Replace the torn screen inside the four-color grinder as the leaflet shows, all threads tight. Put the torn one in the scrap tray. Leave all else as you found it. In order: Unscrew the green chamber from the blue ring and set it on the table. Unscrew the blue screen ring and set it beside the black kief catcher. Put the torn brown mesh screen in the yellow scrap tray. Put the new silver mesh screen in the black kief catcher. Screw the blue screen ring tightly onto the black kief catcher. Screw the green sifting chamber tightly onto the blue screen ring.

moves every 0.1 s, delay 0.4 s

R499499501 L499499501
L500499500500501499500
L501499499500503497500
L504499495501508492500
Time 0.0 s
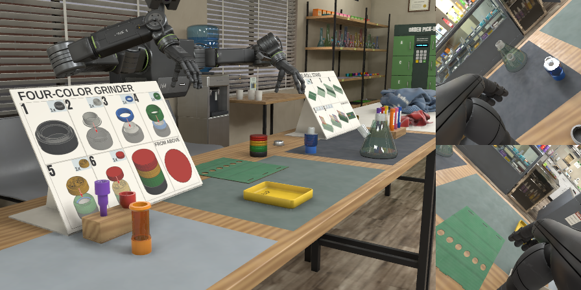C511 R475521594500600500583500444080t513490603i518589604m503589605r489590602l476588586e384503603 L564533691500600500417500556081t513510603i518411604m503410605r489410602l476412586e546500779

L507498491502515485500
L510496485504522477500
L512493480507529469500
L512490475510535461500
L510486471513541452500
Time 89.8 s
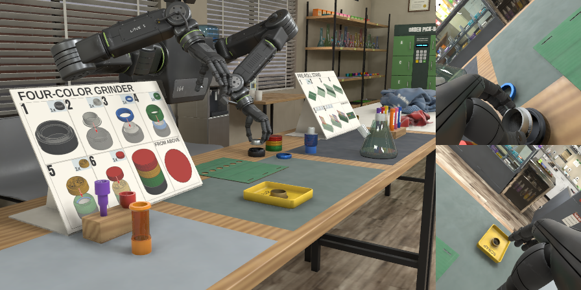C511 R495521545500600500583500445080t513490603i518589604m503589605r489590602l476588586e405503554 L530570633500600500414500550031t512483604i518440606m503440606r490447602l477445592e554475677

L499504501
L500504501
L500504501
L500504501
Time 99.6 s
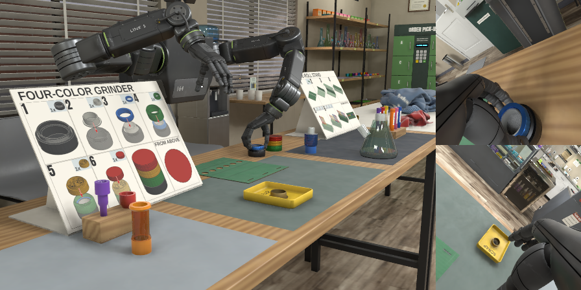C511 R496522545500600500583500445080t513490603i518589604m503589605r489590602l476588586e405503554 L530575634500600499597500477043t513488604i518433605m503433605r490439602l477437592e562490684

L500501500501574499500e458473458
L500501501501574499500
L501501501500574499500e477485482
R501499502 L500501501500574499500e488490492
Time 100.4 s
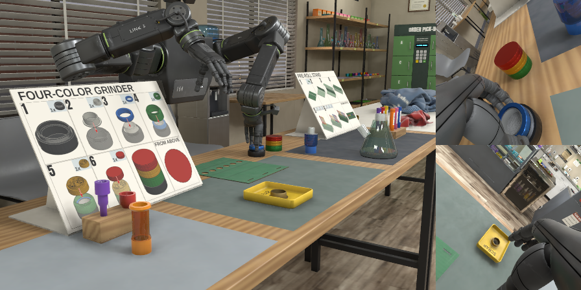C511 R495522545500600500583500444080t513490603i518589604m503589605r489590602l476588586e405503554 L531575633500600500463500407043t513489604i518434605m503433605r490439602l477437592e543480660

L498502501499574499500
L498502501499574500500e518490527
L498502502500574501500e528497541
L497502502500574501500t500473494m501507499e544516563
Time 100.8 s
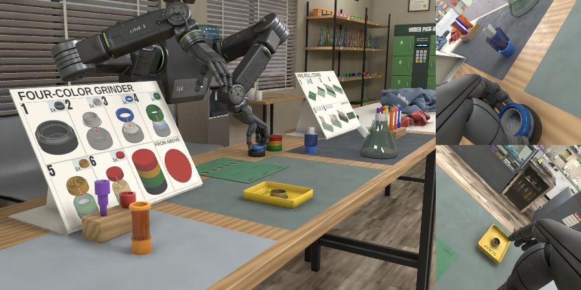C511 R495521545500600500583500445080t513490603i518589604m503589605r489590602l476588586e405503554 L531575633499600500405500468043t513489604i518434605m503433605r490439602l477437592e547480664

L498502503500574500500e550530581
L499502503499574500500e544535588
L500502504499572500500e530528579
L500502503498563500500e516516556
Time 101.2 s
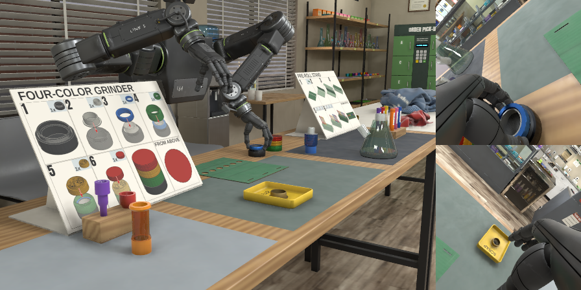C511 R495522546500600500583500445080t513490603i518589604m503589605r489590602l476588586e405503554 L530575632500600501414499551043t513489604i518434605m502433605r490439602l477437592e555478677

L500501502498551501500e506504531
L501501502498532501500
L501501501
hold
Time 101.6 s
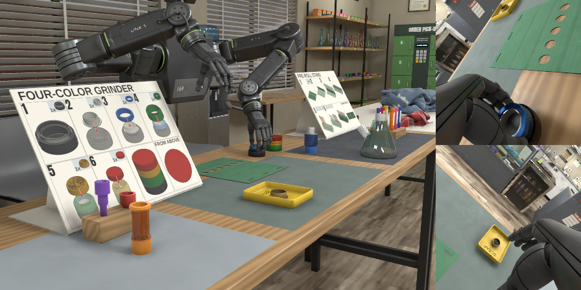C511 R496521546500600500583500445080t513490603i518589604m503589605r489590602l476588586e405503554 L529575633500600502482498598043t512489604i518434605m503433605r490439602l477437592e566487702

hold
hold
L500500501t501480496i499510498m500506499r500501500
L500499501t500493500i500503500m500502500e501503503
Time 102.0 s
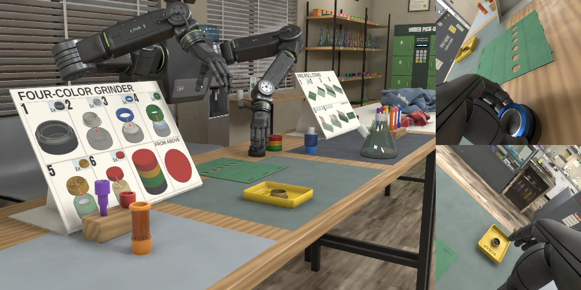C511 R496522545500600500583500445080t513490603i518589604m503589605r489590602l476588586e405503554 L529575633500600500518500598043t512489604i518434605m503433605r490439602l477437592e567486706

L500496501t500501500i500499500m500499500r500499500l500499500e501500504
L500492501500498500500t500501500i500499500m500499500l500498500e501501507
L500485501500489500500t500501500i500498500m500498500r500498500l500497500e503509514
L500480501500476500500t500502500i500498500m500498500r500497500l500497500e505517518
L500484502500458500500t500505500i500495500m500494500r500492500l500493500e505530508
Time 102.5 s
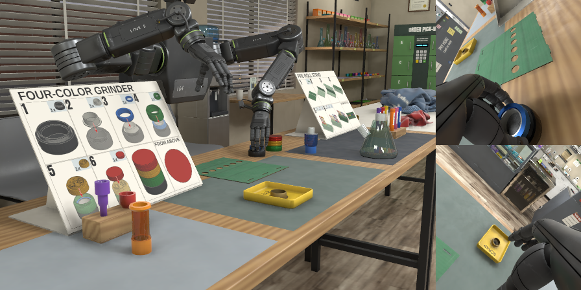C511 R496522545500600500583500445080t513490603i518589604m503589605r489590602l476588586e405503554 L529575633500600500518500598045t512490605i518433605m503433605r490438602l477437592e567486706

L501491501500442500500t500509500i500490500m500490500r500486500l500488499e503532486
L500496500500432500500t500508500i500491500m500491500r500486500l500489498e496518455
L499498499499428499500m500495500e485490427
L499499498499427499500i499498500l500497499e465454405
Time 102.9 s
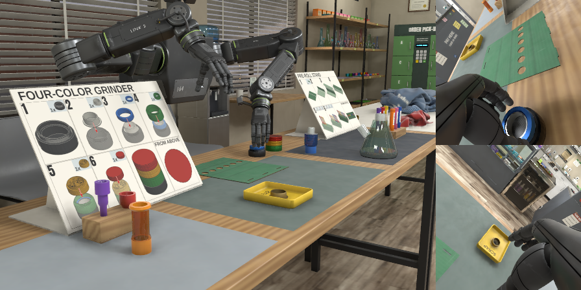C511 R496521545500600500583500445080t513490603i518589604m503589605r489590602l476588586e405503554 L530570633500600501502499600050t512492605i518431605m503430605r490435602l477434592e568491711

L500499499500426498500e447437402
L502498500501426497500e440441415
L503498502501426497500e443460435
L503498502501426497500e455477454
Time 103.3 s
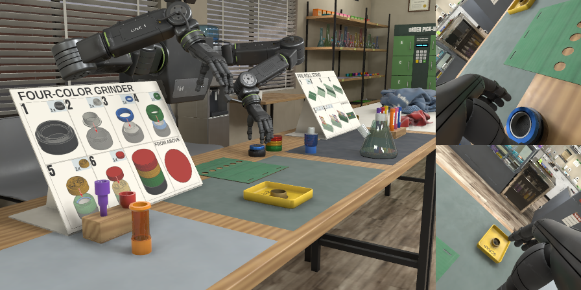C511 R496522546500600500583500444080t513490603i518589604m503589605r489590602l476588586e405503554 L530569633497600501431498573068t512501605i518421605m503420605r490420602l477423591e565490691

L502498501501426498500e465488467
L500498501501426499500e475497476
L500499501500426500500e484501484
L499499501500426500500e493505491
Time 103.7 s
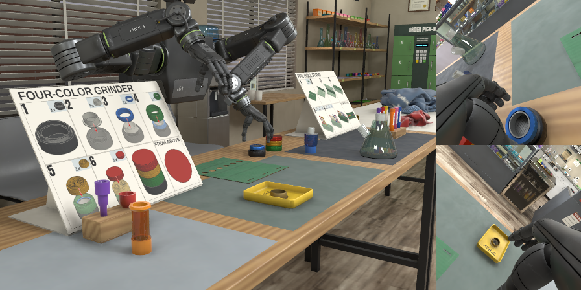C511 R495522545500600500583500444080t513490603i518589604m503589605r489590602l476588586e405503554 L530569633499600500400499495069t512501604i517421605m503420605r490420602l477420590e547475667

L500499500500426500500
L500499500500426500500
L501500501500426500500
L501500501500427500500e532519527
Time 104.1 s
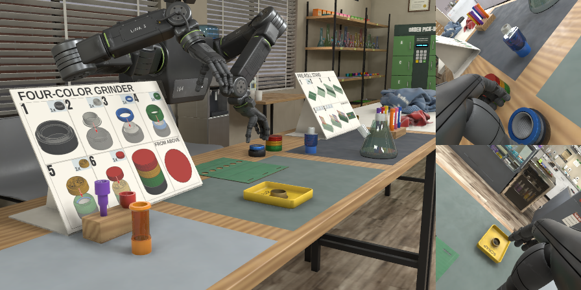C511 R496522545500600500583500445080t513490603i518589604m503589605r489590602l476588586e405503554 L530569633500600500439500421069t512501604i517421605m503420605r490420602l477420590e541474661

L501500502500427500500
L500500502500426500500e538518545
L500500502500426500500e538519553
L500500502500426501500
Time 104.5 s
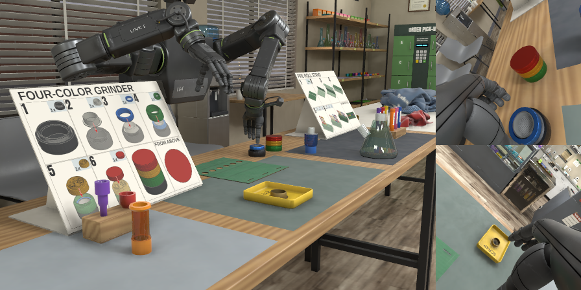C511 R496522545500600500583500445080t513490603i518589604m503589605r489590602l476588586e405503554 L530569633500600500521500402069t512501604i517421605m503420605r490420602l477420590e548479666

L500500501499426501500
L500500501499425501500e518494554
L500499501499427500500
L500498500499436501500
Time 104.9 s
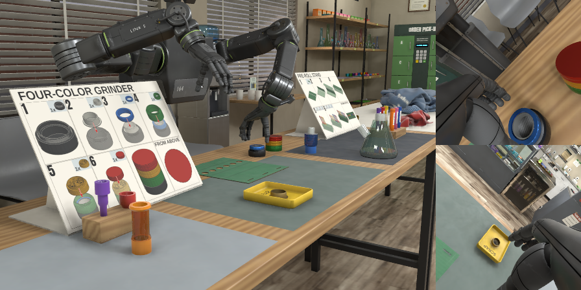C511 R496522545500600500583500445080t513490603i518589604m503589605r489590602l476588586e405503554 L530569634501600500588499452069t512501604i517421605m503420605r490420602l477420590e560484682

L500498500499449501500
L500499500499468501500
hold
hold
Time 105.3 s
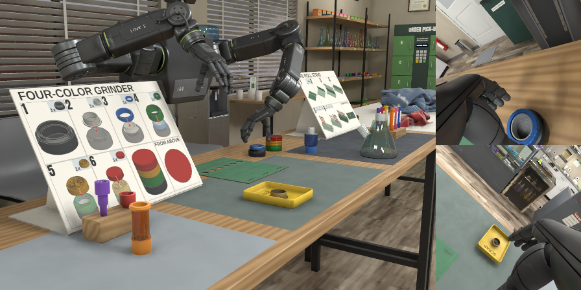C511 R496522545500600500583500445080t513490603i518589604m503589605r489590602l476588586e405503554 L530569634501600501594499534069t512501604i517421605m503420605r490420602l477420590e564479698

hold
hold
L501506502t501497500i500502500m500503500r500503500l500502501
L501513503t501492500i500508500m500508500r500508500l500508502
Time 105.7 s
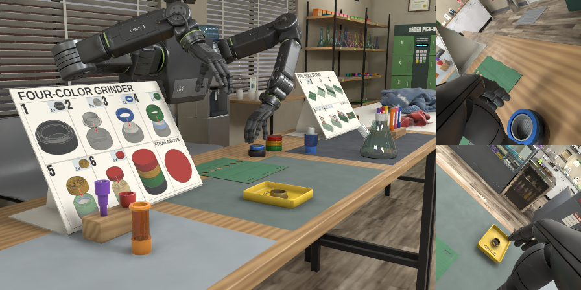C511 R496522545500600500583500445080t513490603i518589604m503589605r489590602l476588586e405503554 L530569633500600500576500566069t512501604i517421605m503420605r490420602l477420590e563475700

L501517503t500488500i500512500m500512500r500512500l500511502
L501515502t500488500i500511500m500512500r500512500l500511501
L500510502t500489500i500511500m500512500r500512500l500510500
Lt500501500i500501500m501501500r500505500l500504500
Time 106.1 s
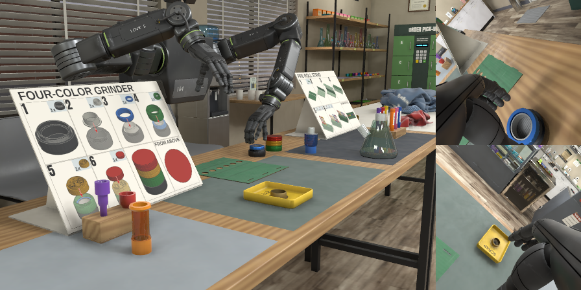C511 R496522545500600500583500445080t513490603i518589604m503589605r489590602l476588586e405503554 L530571634499600500575500566062t513498605i517424605m503424605r490423602l477423591e563477700

Lt500492499i500505499m501502499
L501502502t501481497i500509499m501504499
Lt502475495i500513498m500508498
hold
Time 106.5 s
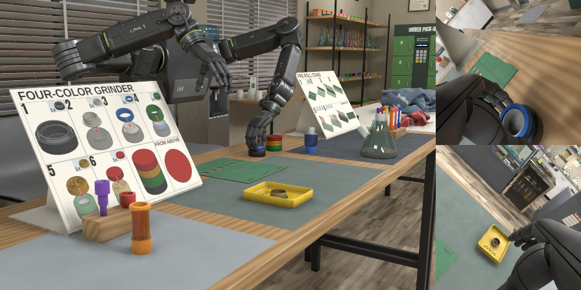C511 R495522545500600500583500445080t513490603i518589604m503589605r489590602l476588586e405503554 L530574634499600500575500566046t513490605i518432606m503432606r490438602l477436592e564479699

Lt502475494i499516497m501511498r500503500l500502500
hold
L500501501500502499500m501511498
L500502501500505499500r500503499e503508502
L501502501500516500500
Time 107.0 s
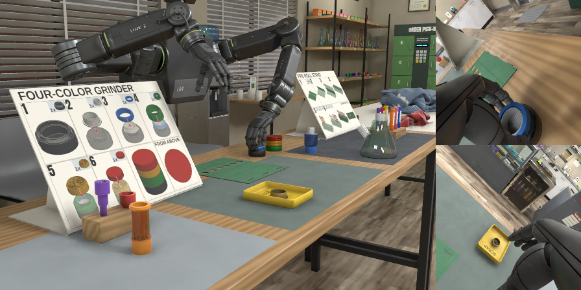C511 R496522545500600500583500445080t513490603i518589604m503589605r489590602l476588586e405503554 L530575634499600500575500566043t513488604i518433605m503431605r490438602l477437592e564480699

L501502502500529500500
L501502502500546500500e502526484
L501502502500560500500
L501502501500568500500
L501502501500572500500
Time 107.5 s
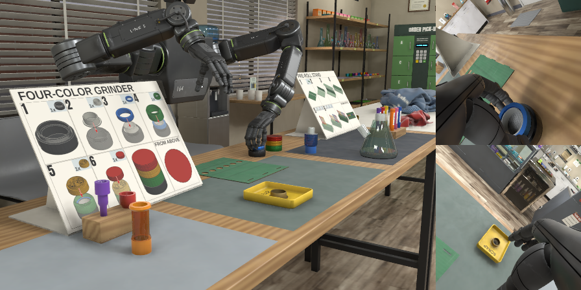C511 R496522546500600500583500445080t513490603i518589604m503589605r489590602l476588586e405503554 L530575634500600500585500553043t514488604i518433605m503432605r490439602l477437592e565484699

L501502501500573500500
L500502500500573500500e477507450
L500502500501573500500t500474494e469493447
L500502500501573499500e460478445
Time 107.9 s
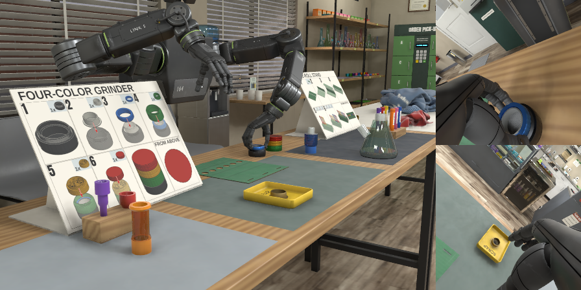C511 R496522545500600500583500444080t513490603i518589604m503589605r489590602l476588586e405503554 L531575634500600500598500482043t514488604i518433605m503432605r490439602l477437592e564491688

L500502500501573499500e456471450
L500502500500573499500
L500502501500573499500
L500502501501573499500
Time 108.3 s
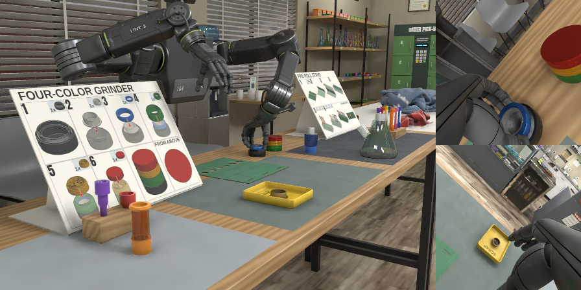C511 R496522545500600500583500445080t513490603i518589604m503589605r489590602l476588586e405503554 L531575634499600499552500414043t514488604i518433605m503433605r490439602l477437592e555489671

L499502501501573499500e488489492
L499502501501573500500t499474494i499514498e498495500
L499502501500573500500e508499508
L499503502500573500500e516503515
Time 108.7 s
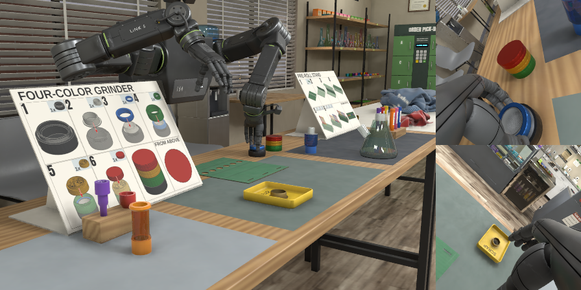C511 R496522545500600500583500445080t513490603i518589604m503589605r489590602l476588586e405503554 L531575633500600499470499405043t514489604i518434605m503433605r490440602l477437592e544481661

L498503502499573500500e519501520
L498503502499573500500
L498502502500573500500
L498502503500573500500e528499541
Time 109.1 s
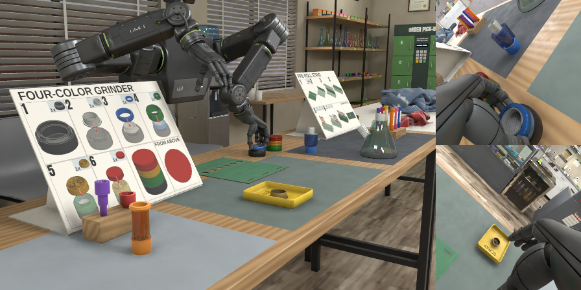C511 R496522545500600500583500445080t513490603i518589604m503589605r489590602l476588586e405503554 L531575633500600500408500460043t513489604i517434605m503433605r490440602l477437592e545479663

L498503503500573500500e545518564
L498503504500573501500e551533583
L499503504499573500500e543536588
L500503504499572500500e529530579
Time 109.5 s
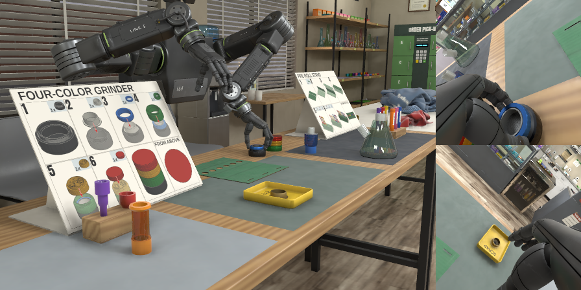C511 R495522545500600500583500445080t513490603i518589604m503589605r489590602l476588586e405503554 L530575633500600500410500543043t513489604i517434605m503433605r490440602l477437592e551476672

L501503504498563500500e515516555
L501502503498550500500e506504531
L501502502498531501500
hold
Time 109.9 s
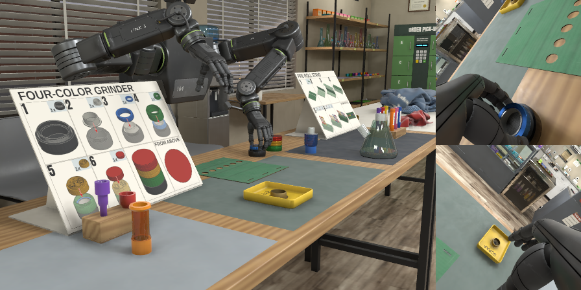C511 R496521546500600500583500445080t513490603i518589604m503589605r489590602l476588586e405503554 L530575633500600502473498596043t512489604i517433605m503433605r490439602l477437592e566485699

hold
hold
hold
L501501501t499480496i500511499m500507499r501501500e501504502
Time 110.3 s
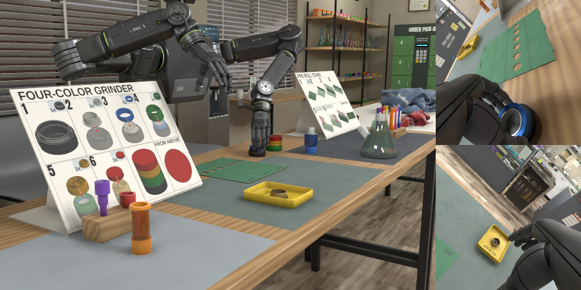C511 R496522545500600500583500445080t513490603i518589604m503589605r489590602l476588586e405503554 L530575634500600500517500598043t512489604i517433605m503433605r490439602l477437592e567485706

L501500502t500493500i500504500m500502500r500501500e501504503
L501496502t500501500i500499500m500499500r500499500l500499500e500502504
L500492501t500501500m500499500r500499500l500498500e500497505
L500484501t500502500i499499500m500499500r500498500l500497500e499492507
L499479501t500502500i500498500m500498500r500497500l500497500e498488507
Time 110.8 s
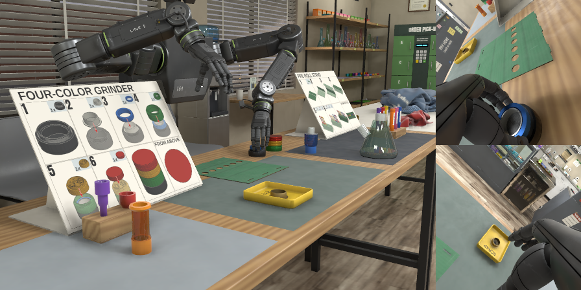C511 R496522545500600500583500445080t513490603i518589604m503589605r489590602l476588586e405503554 L530575634500600500518500598044t512489604i518433605m503432605r490439602l477437592e567486707

L499482501t500506500i500495500m500495500r500492500l500493500e498489506
Lt500510500i500489500m500489500r500485500l500488499e499494503
Li500491500m500491500r500486500l500489498
L500499501500501500500m501495500r500491500l501494498
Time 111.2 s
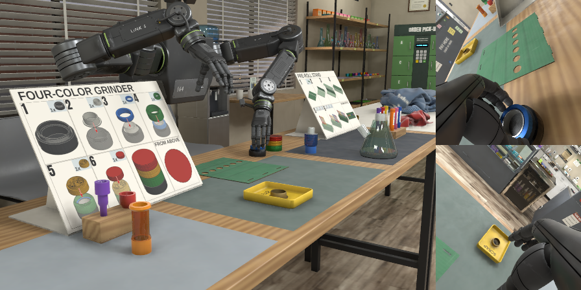C511 R496522545500600500583500445080t513490603i518589604m503589605r489590602l476588586e405503554 L530572634500600500518500598048t513491604i517431605m503431605r490437602l477435592e567484709

Lt500501500l500497499
hold
hold
L500501502500489500500t500495500i500506500m500506500r500506500l500507501e505522510
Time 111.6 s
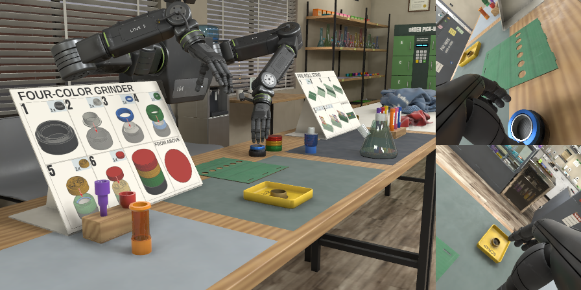C511 R496521545500600500583500445080t513490603i518589604m503589605r489590602l476588586e405503554 L530568634500600500518500598067t513501605i517421605m503420605r490422602l477423591e566482710

L501502503500477500500t500489500i500512500m500511500r500511500l500511502
L501502503500459500500t500488500i500513500m500512500r500512500l500508501
L501501502500445500500t500490500i500505500m500507500r500505500l500505500e504543488
L500500500499435500500t500497500i500504500m500505500r500505500e499527462
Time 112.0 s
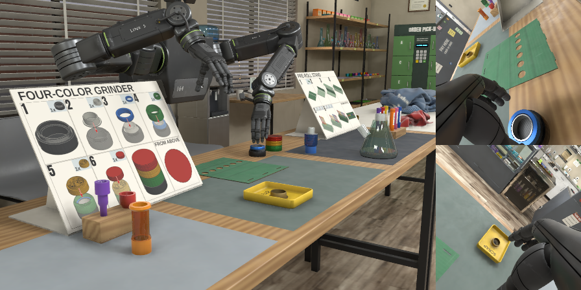C511 R496522545500600500583500445080t513490603i518589604m503589605r489590602l476588586e405503554 L530568634500600500519500598068t513501605i517421605m504420605r490421602l476421590e567483710

L499499499499431499500t500497500r500503500l500502500e491499435
L498499498500431499500t500493499i500506499m500503499e474458410
L500498499500431498500t500499500i500501500m500501500e455435401
L502498500500430497500t500494499i500503500m500502500e443434409
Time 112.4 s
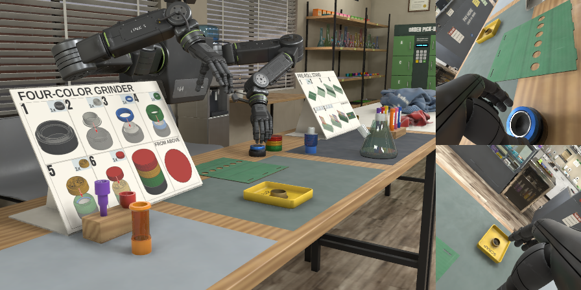C511 R496521546500600500583500445080t513490603i518589604m503589605r489590602l476588586e405503554 L530569634499600502470498596043t513488605i517433605m504433605r490432602l477432592e568497709

L503497501501431497500t500502500i500498500m499500500e441449428
L502497501501436497500e454471450
L501498501501444498500i500498500m500499500e468486467
L501499501501456499500e479495479
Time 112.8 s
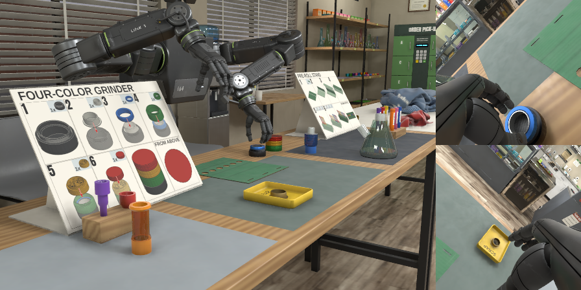C511 R496522545500600500583500444080t513490603i518589604m503589605r489590602l476588586e405503554 L530570634497600500411497545036t513484604i517437605m504436605r490435602l477433592e558482679

L500500501500467500500
L500503501500481500500
L500507501500491500500
L500511502
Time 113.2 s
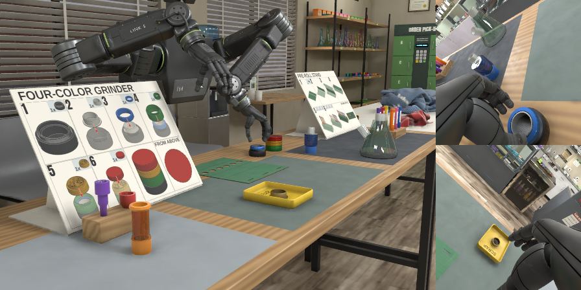C511 R496522545500600500583500445080t513490603i518589604m503589605r489590602l476588586e405503554 L531569634500600500403500474037t513485604i517436605m503436605r490435602l477433592e545474666

L500512502
L499509501
hold
L499502501
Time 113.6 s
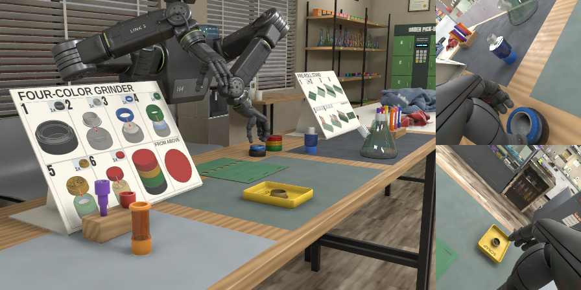C511 R496522545500600500583500445080t513490603i518589604m503589605r489590602l476588586e405503554 L531571634500600500412500453038t513486604i517436605m503435605r490435602l477433592e544476663

hold
L500502501500500500500
Li500501501m500501501
Lt500496500i500504500m500500501r500505500l500505500
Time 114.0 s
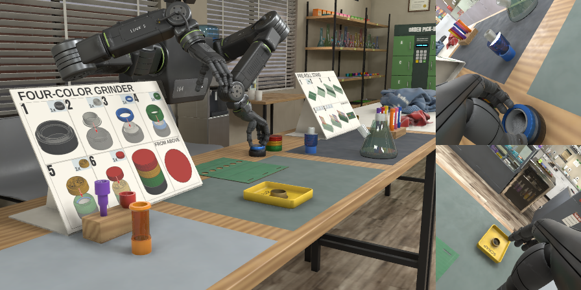C511 R496521546500600500583500445080t513490603i518589604m503589605r489590602l476588586e405503554 L531573634500600500412500453038t513485604i517435605m503435605r490435602l477433592e544477663

Li500505500m500499500
L499505501t501493499i500504499m500502499r500504500l500504500
L500508501r500502500
L500510502500504500500t501492499i500504499m500503500l500502500
L500510502500511500500t501493499i500504500r500501500e504510500
L500510502500520500500t501493500e507510503
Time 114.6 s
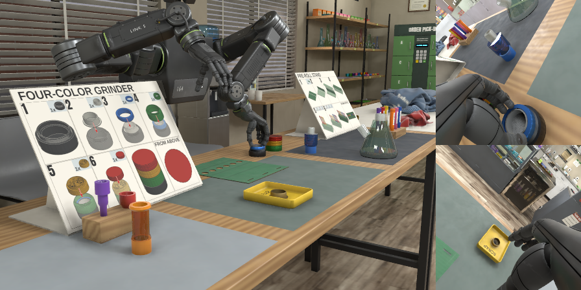C511 R496522545500600500583500445080t513490603i518589604m503589605r489590602l476588586e405503554 L531573634500600500412500452037t512485604i517436605m503435605r490439602l477438592e544477663

L500510501500528501500e510512506
L500510501500537501500e513509510
L499511502500545501500e511503511
L499510502500551500500e508496512
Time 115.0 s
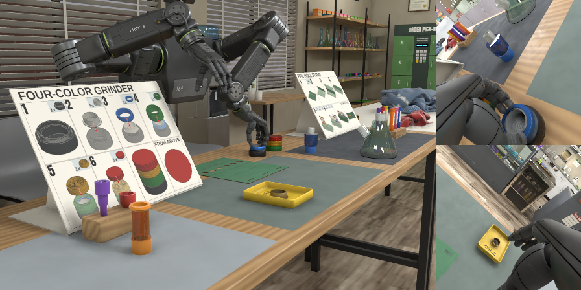C511 R495521546500600500583500445080t513490603i518589604m503589605r489590602l476588586e405503554 L531573634501600500408500462036t513484604i517436605m503435605r490441602l477440592e545478663

L498510502501554500500e509493515
L498511502501555500500e520504526
L498511503501555500500e533518541
L499511503500555500500e540528554
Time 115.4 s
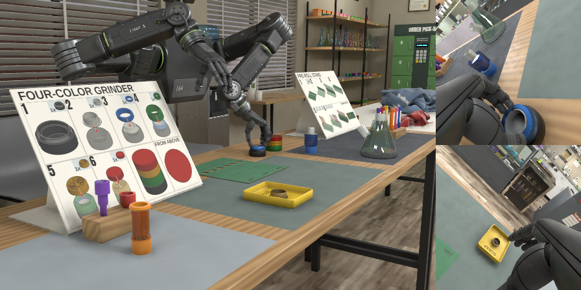C511 R495521546500600500583500445080t513490603i518589604m503589605r489590602l476588586e405503554 L531573633500600499400500501036t512484604i517436605m503435605r490441602l477440592e549477668

L499511504500555500500e539535563
L499511503500555500500e534533566
L499511503500556500500e525531562
L499510503500551500500e517524551
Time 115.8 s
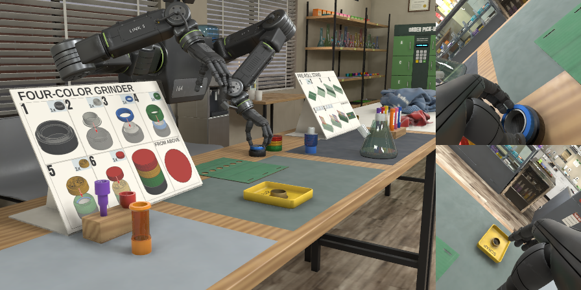C511 R495521546500600500583500445080t513490603i518589604m503589605r489590602l476588586e405503554 L531573633500600500425500566036t512484604i517436605m503435605r490441602l477440592e557478681

L499511504500543501500e510518536
L499511503500530501500t493492499i502505500e505513519
L500511503500517501500
Lt491491498i502506500m501504499
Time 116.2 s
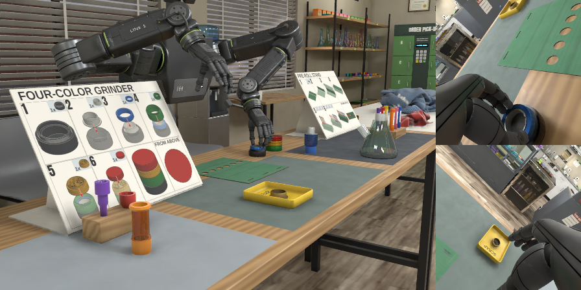C511 R496521546500600500583500445080t513490603i518589604m503589605r489590602l476588586e405503554 L531573634501600501471500596035t519483604i515436604m503435605r490441602l477440592e566485702

Lt490490498i503507500
Lt490489498m501505499
Lt490488498i503508500
L499510503501500500500t493488498i502508500l500499500
